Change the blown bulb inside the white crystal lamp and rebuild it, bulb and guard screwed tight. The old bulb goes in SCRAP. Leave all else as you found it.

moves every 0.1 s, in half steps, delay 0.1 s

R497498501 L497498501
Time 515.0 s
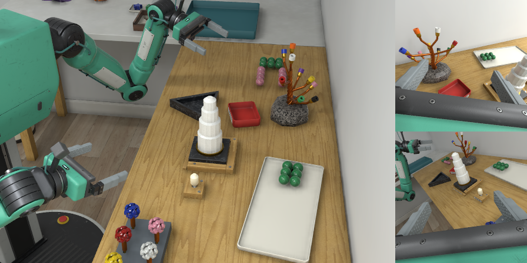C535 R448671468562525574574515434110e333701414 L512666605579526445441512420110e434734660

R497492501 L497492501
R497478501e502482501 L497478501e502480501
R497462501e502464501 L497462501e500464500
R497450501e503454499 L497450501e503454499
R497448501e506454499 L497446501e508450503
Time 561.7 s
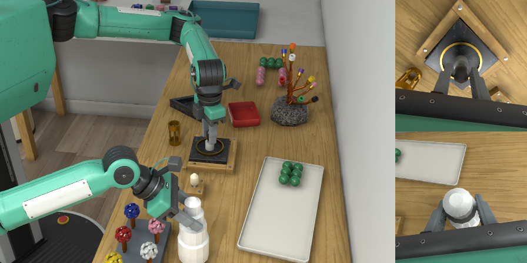C535 R499696447571570502503500400048e371675424 L506713544500600499533499405031e486665635

L497498501501610498500e504488498
L497496501500612500500
L497496501500612500500
L497496501500612500500
L497496501500610500500
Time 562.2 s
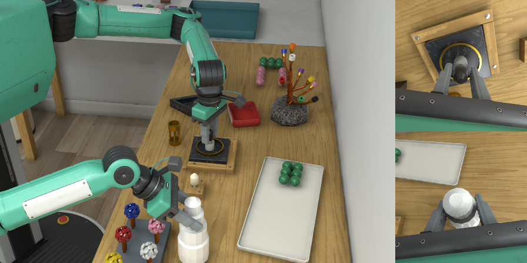C535 R499696447571570502503500400048e371675424 L506713544500600500435500424031e487663635

L497498501500610500500
L497498501500612500500
L497498501500612500500
L497496501500612500500
L497496501500610500500e503490495
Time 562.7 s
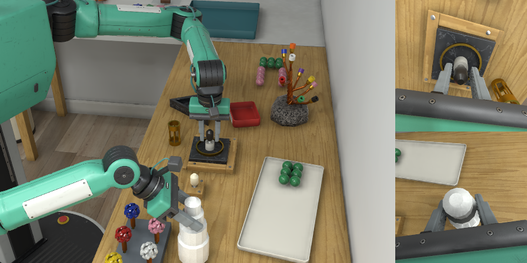C535 R499696447571570502503500400048e371675424 L506713544500600500402500518031e487662635

L497496501499610502500
L497498501499612502500
L494498501500612500500
L496496499500610500500
L497496501500610500500
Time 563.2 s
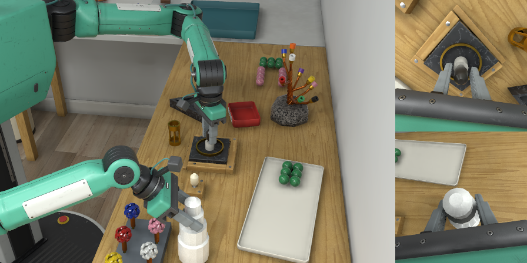C535 R499696447571570502503500400048e371675424 L506713544500600500466500594031e487660635

L497498501498612499500
L497498501498608499500e502490497
L497496501500590500500
L497496501500568500500
L497498501501538498500
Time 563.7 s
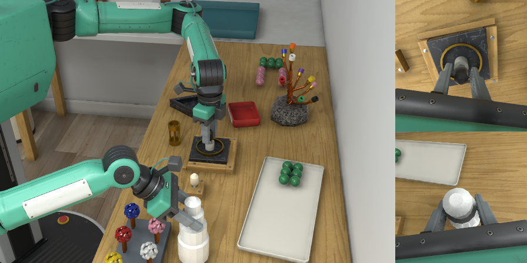C535 R499696447571570502503500400048e371675424 L506713544500600500555501583031e487657636

hold
L496496499500502500500
L496496499500500500480
hold
hold
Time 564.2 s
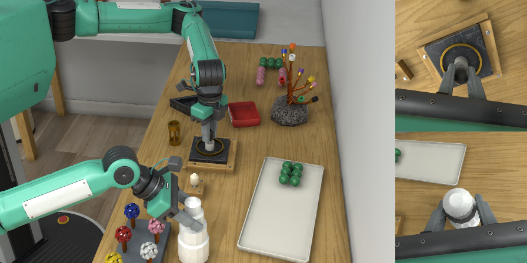C535 R499696447571570502503500400048e371675424 L506713544500600500564500577021e487657635

hold
L497498501500492500500
L497498501500454500500
L496498499500412500500
L496498499500392500500
L497498501500390500500
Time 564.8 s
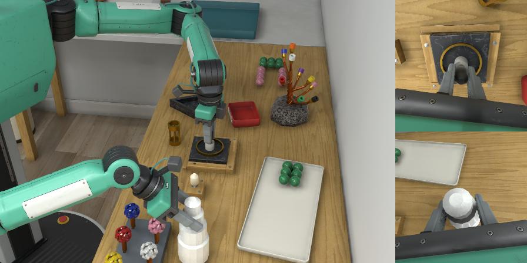C535 R499696447571570502503500400048e371675424 L506713544500600500525500597020e487658635

L497498501500390500500
L497498501500388500500
L497498501500388500500e502502494
L497498501500388500500
L497498501500388500500
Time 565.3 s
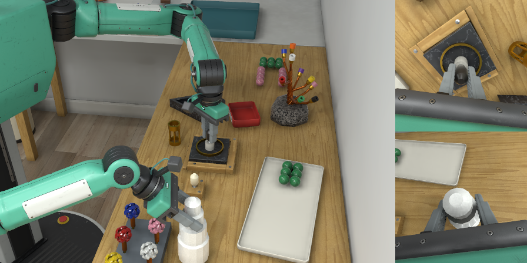C535 R499696447571570502503500400048e371675424 L506712544500600499429500571020e487660635

L497498501500388500500
L496498502500388500500
L494498501500388500500
L494496501502388501500
L494496501500388500500e502504489
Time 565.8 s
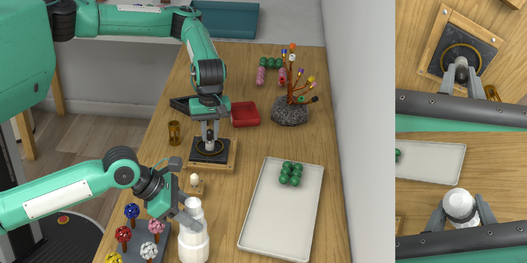C535 R499696447571570502503500400048e371675423 L507712544500600499403500474020e487662635

L494496501500388500500
L494496501500388500500
L494496501500388500500
L494496501499390502500
L494496501499390502500
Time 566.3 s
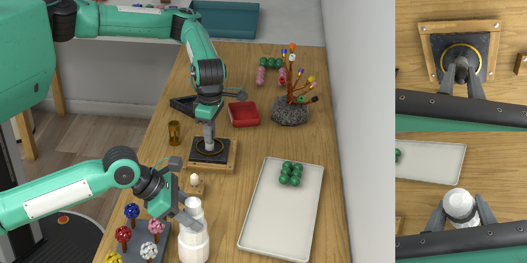C535 R499696447571570502503500400048e371675423 L507712544501600499474499403020e486663635

L496496499500388500500e502504489
L496496499500388500500
L496496499499388502500
L496496499499388502500
L496496499500396500500
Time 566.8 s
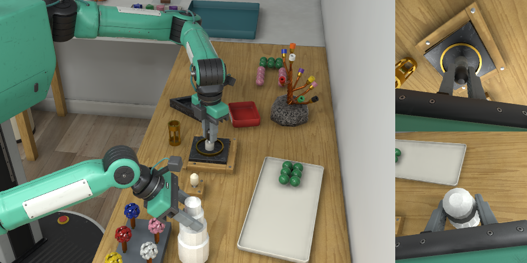C535 R499696447571570502503500400048e371675423 L507712544500600500570499429020e486665635

L496498499500434500500
hold
hold
hold
L496498499500500500511
hold
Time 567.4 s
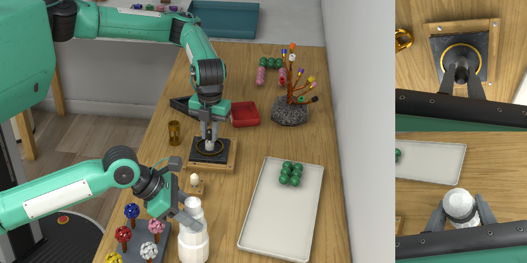C535 R499696447571570502503500400048e371675424 L507712544500600500592500461020e486667635

hold
hold
L497496501498524499500
L497496501498568499500
L497496501500600500500
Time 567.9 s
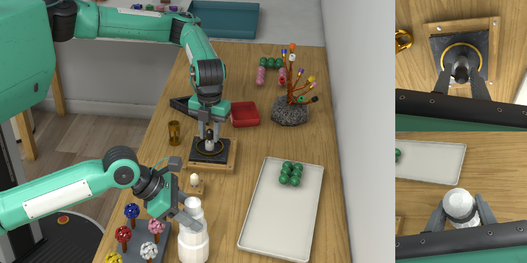C535 R499696447571570502503500400048e371675424 L506712544501600500589499455031e486667635

L497496501500610500500
L497498501500612500500e504486498
L497498501500612500500
L497496501500612500500
L497498501500612500500
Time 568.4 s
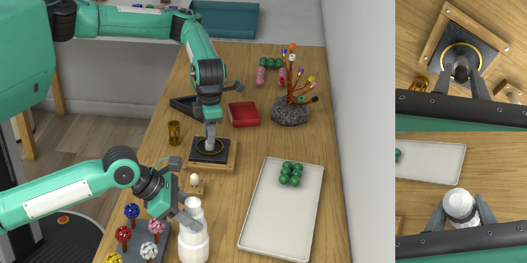C535 R499696447571570502503500400048e371675424 L506712544500600499511499401031e486664635

L497498501500612500500
L497496501498610499500
L496496499498612499500
L497496501500612500500
L497498501500612500500
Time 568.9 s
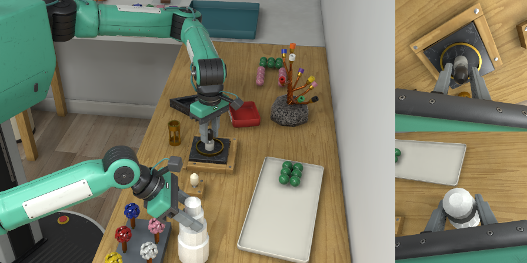C535 R499696447571570502503500400048e371675424 L506712544500600499420499440031e486662635

L497498501500610500500
L497498501500610500500e504488493
L497496501498612499500
L497496501498612499500
L494498501500612500500
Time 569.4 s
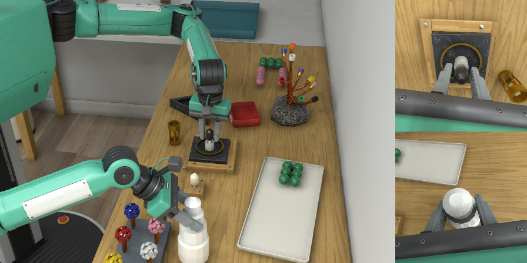C535 R499696447571570502503500400048e371675424 L506712544500600499408500539031e487660635

L496498499500612500500
L497496501500612500500
L497496501500610500500
L497496501500610500500
L497498501500600500500
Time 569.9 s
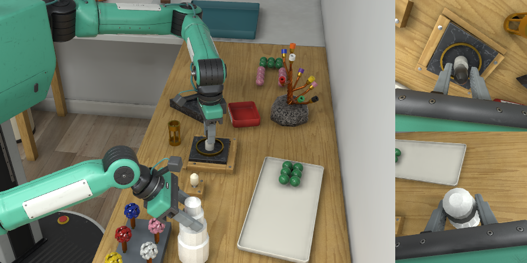C535 R499696447571570502503500400048e371675423 L506712544500600500487500599031e487659635

L497498501501582498500
L497498501499554497500
L497496501500524500500
Le503496492
hold
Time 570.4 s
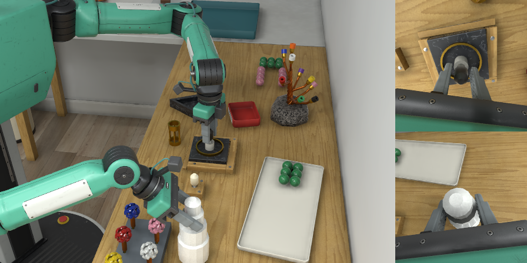C535 R499696447571570502503500400048e371675423 L506712544500600500548500588031e487658635

L496498499498500499480
hold
hold
hold
L497496501500474500500
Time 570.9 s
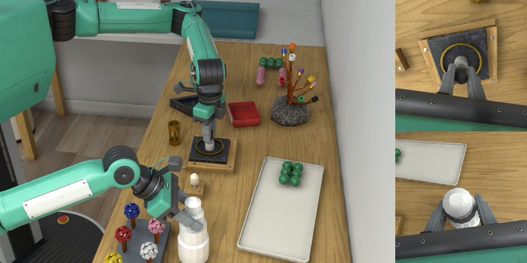C535 R499696447571570502503500400048e371675424 L506712544500600499548501588020e487658636

L497496501500430500500
L497496501500400500500
L497496501500390500500
L497496501500388500500
L497496501500388500500e502502494
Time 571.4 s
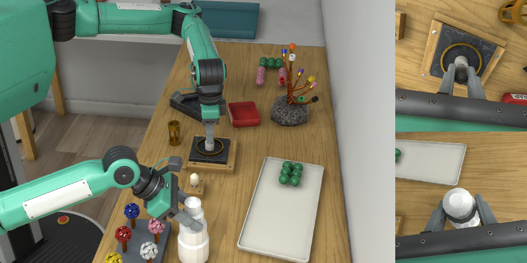C535 R499696447571570502503500400048e371675423 L506712544500600499486501599020e487659635

L497496501500388500500
L497496501500388500500
L497496501500388500500
L496496499500388500500
L496496499500388500500
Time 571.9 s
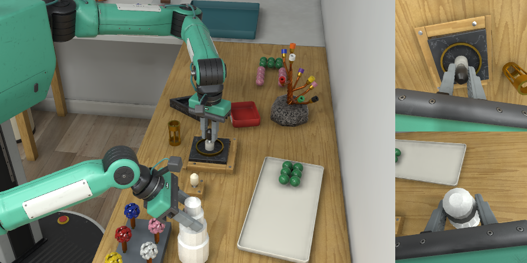C535 R499696447571570502503500400048e371675423 L506712544500600499407500537020e487660635

L496496499500388500500e502502494
L496496499500390500500
L496496499500388500500
L496496499499388502500
L496496499499390502500
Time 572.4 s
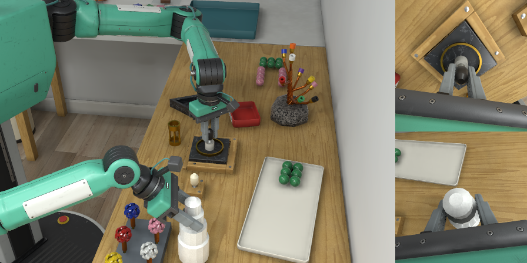C535 R499696447571570502503500400048e371675424 L506712544500600500421500438020e487662635

L496496499500388500500
L496496499500388500500
L496496499500388500500
L496496499499388502500e501504496
L496496499500388500500
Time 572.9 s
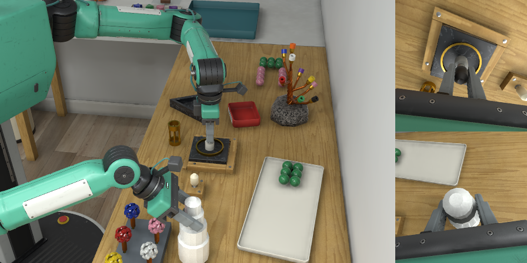C535 R499696447571570502503500400048e371675423 L507712544500600500513500401020e486664635

L496496499500388500500
L496496499498388499500
L496496499500388500500
L496496499500414500500
L496496499498458499500
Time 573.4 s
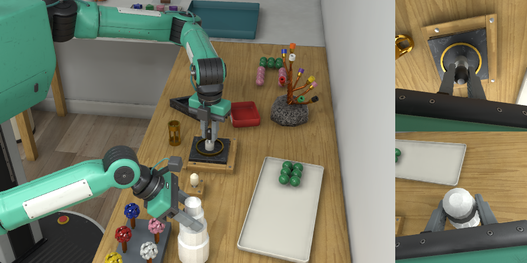C535 R499696447571570502503500400048e371675423 L506712544500600500592500462020e486666635

hold
hold
L496496499500500500511
hold
hold
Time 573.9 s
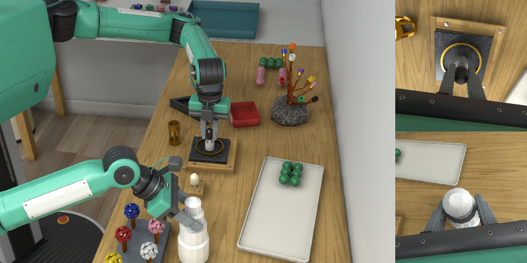C535 R499696447571570502503500400048e371675423 L506711544500600500598500480022e486667634

hold
L497498501498508499500
L497498501500546500500
L497498501500588500500
L498496499500608500500
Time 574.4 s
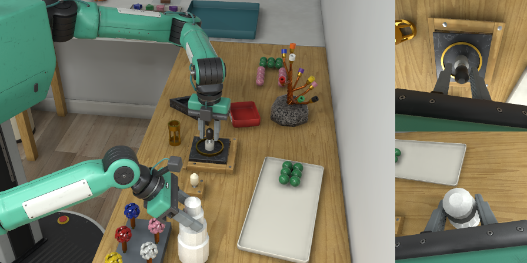C535 R499696447571570502503500400048e371675423 L506711544500600500594500466031e486667635

L497496501500610500500e504486498
L497498501498610499500
L497498501498612499500
L496498502500612500500
L497496501500612500500
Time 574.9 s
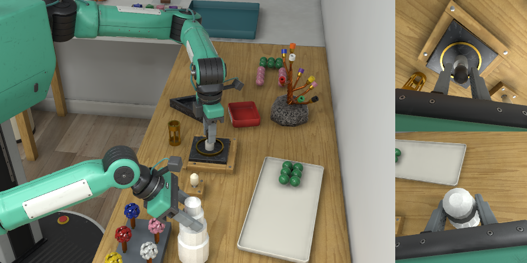C535 R499696447571570502503500400048e371675424 L506711544500600499520499402031e486664635

L497496501500612500500
L497498501498612499500
L497498501498612499500
L497496501500610500500
L497496501500610500500e504488493
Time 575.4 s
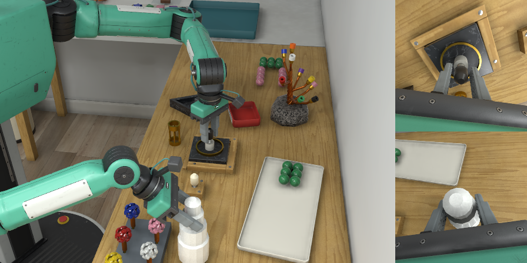C535 R499696447571570502503500400048e371675424 L506712544500600499425499434031e486662635

L496498499498612499500
L497498501498612499500
L497496501500612500500
L497496501500612500500
L496498499500610500500
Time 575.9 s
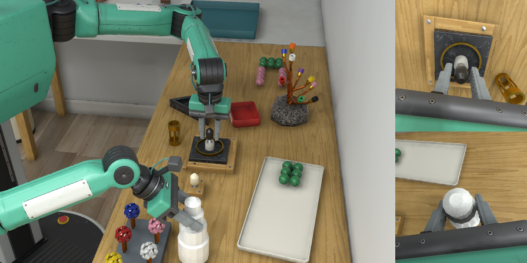C535 R499696447571570502503500400048e371675423 L506711544500600499405500531031e487660635

L497498501500610500500
L497496501500612500500
L497496501498612499500
L497496501498612499500e502492497
L497498501501612498500
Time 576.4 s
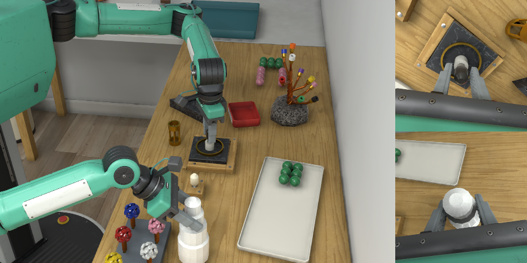C535 R499696447571570502503500400048e371675423 L506711544500600499479500598031e487659635

L497498501501608498500
L496498499500590500500
L497496501500568500500
L497496501500538500500
hold
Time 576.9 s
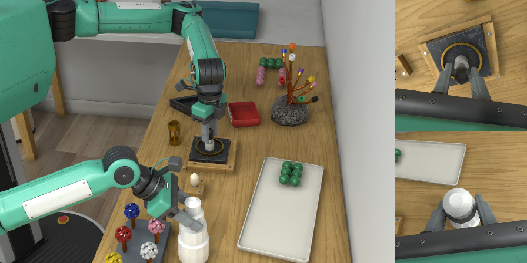C535 R499696447571570502503500400048e371675423 L506711544500600500562500578031e487658635

hold
L497498501500500500480
hold
hold
hold
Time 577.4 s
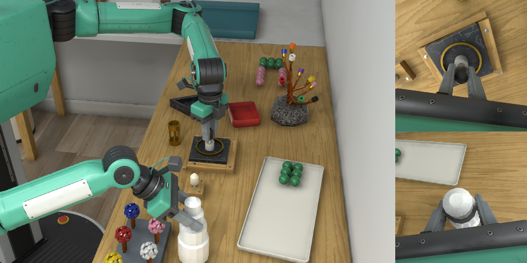C535 R499696447571570502503500400048e371675424 L506711544500600499567501575021e487658635

L496498499501492498500
L496496499501454498500
L497496501500414500500e502500494
L497496501500394500500
L496496499500390500500
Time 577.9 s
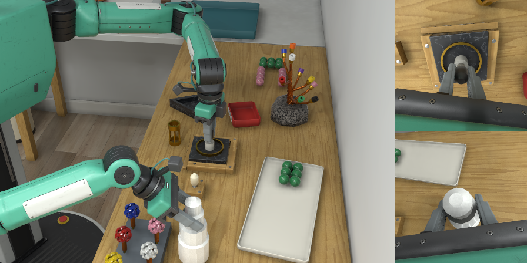C535 R499696447571570502503500400048e371675424 L506711544500600499530501596020e487658635

L496496499500390500500
L496496499500390500500
L496496499500390500500
L496496499500390500500
L496496499500390500500e502502494
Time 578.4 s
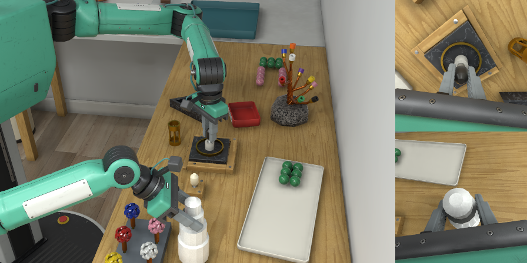C535 R499696447571570502503500400048e371675424 L506711544500600499433501574020e487659635

L496496499500390500500
L496496499500390500500
L496496499500390500500
L496496499500390500500
L496496499499390502500
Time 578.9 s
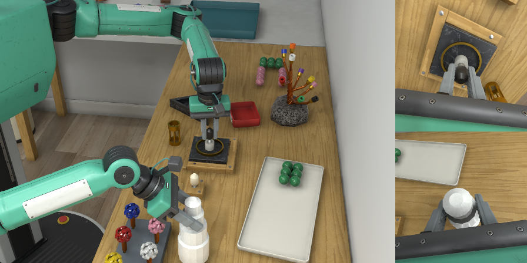C535 R499696447571570502503500400048e371675424 L506711544500600500402500481020e487661635

L496496499499392502500
L496496499500392500500e502502494
L496494499500390500500
L496494499500390500500
L496492499498390499500
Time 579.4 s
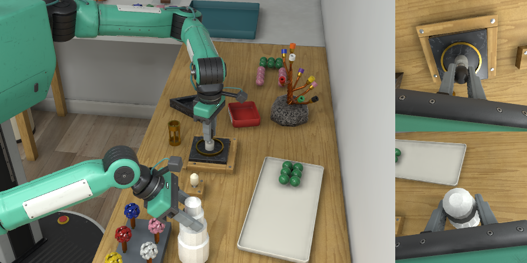C535 R499696447571570502503500400048e371675423 L506711544500600500465500406020e487662635

L496490499498398499500
L496490499500436500500
L497496501500476500500
hold
hold
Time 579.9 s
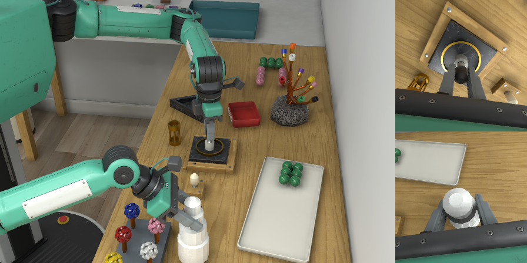C535 R499696447571570502503500400048e371675424 L506710544500600499524499403020e486664635

L497486501
L496474502500502500500
L501456510499510497500
L508440520499520494500
L519434537497522491500
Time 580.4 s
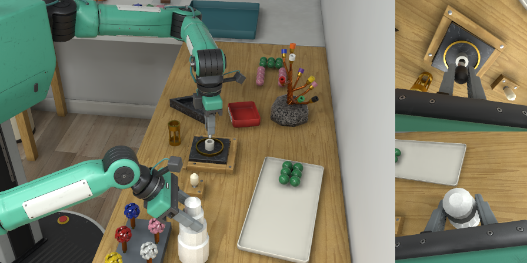C535 R499696447571570502503500400048e371675424 L507704545502600499519499402020e486662636

L528440552496520485500
L536462565495516475500
L541484571492512468500
L544494575492510466500
L544496575492510466500
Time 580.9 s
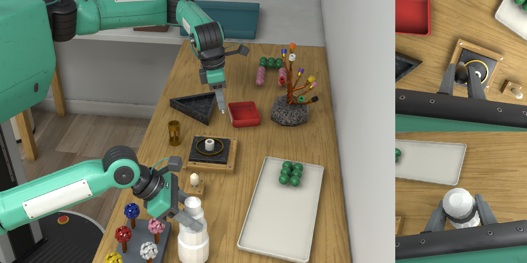C535 R499696447571570502504500400048e371675424 L517694561521597492502491400020e481656651

L542494574492510466500
L540494573492510466500
L541500571493510464500
L540510570495510465500
L534528564498512470500
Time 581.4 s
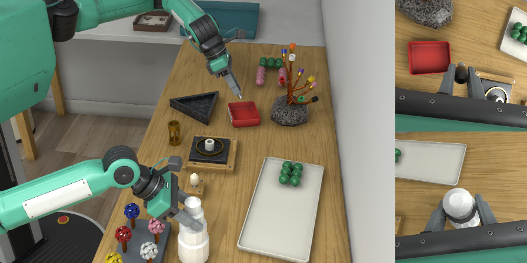C535 R499696447571570502503500400048e371675424 L530694580550585482489486402020e466651674

L530544559503514473500
L523552544507516478500
L515550532508516484500
L508538520511516488500
L502522511513516492500
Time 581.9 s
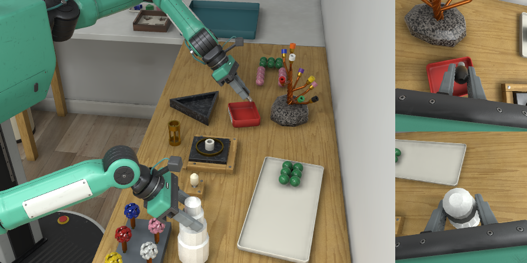C535 R499696447571570502503500400048e371675424 L537707593563574477473494404020e456647684

L498508503508510496500
hold
L496498499
hold
L497498501
L497502501
L496512499
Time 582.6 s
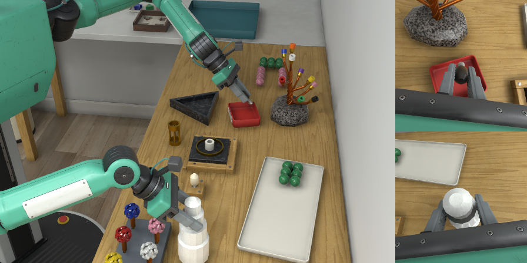C535 R499696447571570502503500400048e371675424 L538709594564573477467499406020e455647684

L496524499
L497534498
L497538498
L498536499501500498500
L497528501
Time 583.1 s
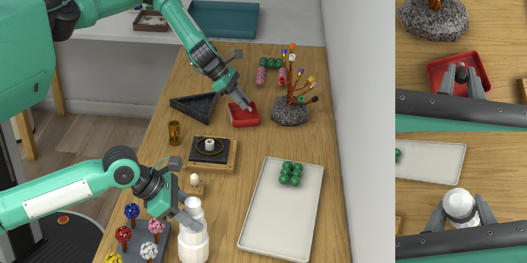C535 R499696447571570502503500400048e371675424 L538717593564573477467499406020e457649683

L496518499500500500514
hold
hold
L497496501
hold
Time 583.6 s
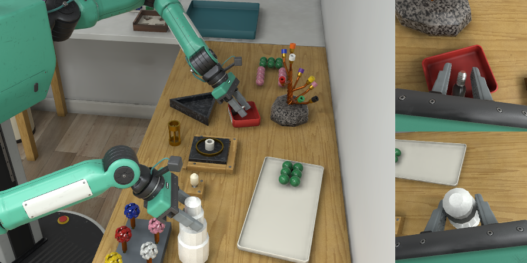C535 R499696447571570502503500400048e371675424 L538722593564573477467499406034e458650682

hold
hold
L497486501
L497470498500498500500
L494448494492490504500
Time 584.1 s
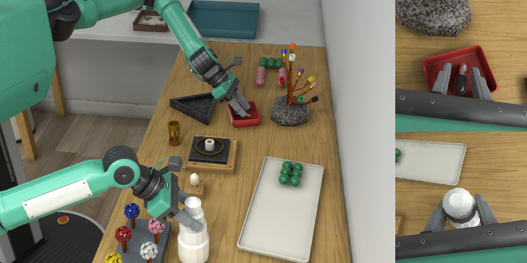C535 R499696447571570502503500400048e371675424 L538721593564573477467499406034e458650682

L490428486484482509500
L482416469484478516500
L474416449488478521500
L464432428492480523500e551516452
L459456414495480526500e563520439
